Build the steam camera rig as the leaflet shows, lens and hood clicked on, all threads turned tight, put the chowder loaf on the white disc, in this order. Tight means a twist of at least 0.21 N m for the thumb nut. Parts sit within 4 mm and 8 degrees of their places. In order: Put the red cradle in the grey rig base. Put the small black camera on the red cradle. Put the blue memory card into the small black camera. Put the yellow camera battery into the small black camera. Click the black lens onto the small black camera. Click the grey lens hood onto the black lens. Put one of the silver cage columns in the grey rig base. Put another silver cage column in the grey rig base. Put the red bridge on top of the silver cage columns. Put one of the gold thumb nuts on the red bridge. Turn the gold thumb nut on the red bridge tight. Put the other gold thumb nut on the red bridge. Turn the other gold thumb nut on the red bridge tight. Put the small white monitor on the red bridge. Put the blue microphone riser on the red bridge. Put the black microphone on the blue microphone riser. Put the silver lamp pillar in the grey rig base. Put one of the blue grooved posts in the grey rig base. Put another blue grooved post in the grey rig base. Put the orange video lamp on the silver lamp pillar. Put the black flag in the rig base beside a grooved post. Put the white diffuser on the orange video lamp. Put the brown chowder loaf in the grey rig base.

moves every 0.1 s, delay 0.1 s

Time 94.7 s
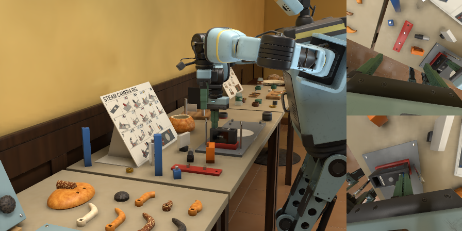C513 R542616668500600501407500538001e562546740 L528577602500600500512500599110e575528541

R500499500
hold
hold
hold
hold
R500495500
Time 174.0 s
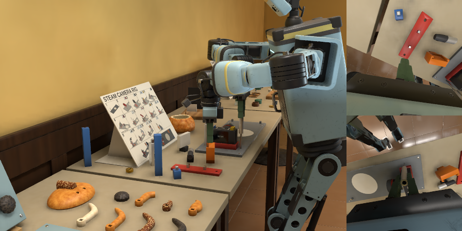C513 R568606656500600501462501408017e552539730 L531608590499600500510500600000e582540533

R500530501
R500523500
R500517500
R500512500
R500508500
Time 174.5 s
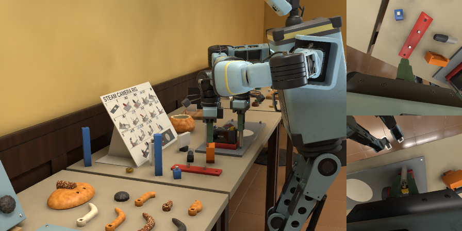C513 R569617656501600501462501408017e552545729 L531608590500600500510500600000e582540533

R500505501
R500504500
hold
hold
R500500501
R500500501501500500512
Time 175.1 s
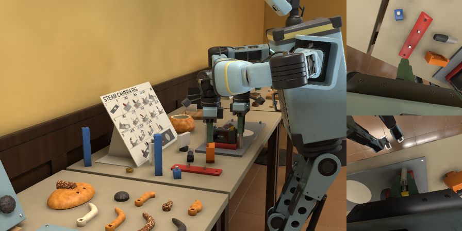C513 R569619656500600501462501408017e552547729 L532608590500600500510500600000e582540533

hold
hold
hold
hold
hold
R500495500 L498503502500502500540
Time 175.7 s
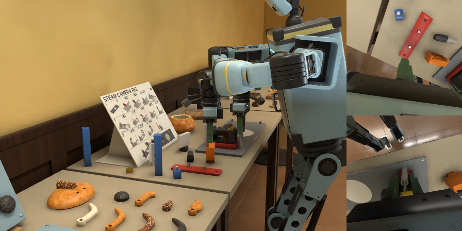C513 R569619657500600502462502408029e552547729 L531608590500600500510500600000e582540533

R500489500 L495506504500504500540
R500481500 L491511507500506500540
R500473501 L486516510500509500540
R500466502 L482522514500513500535
R499464506e500477508 L480525516500515500500
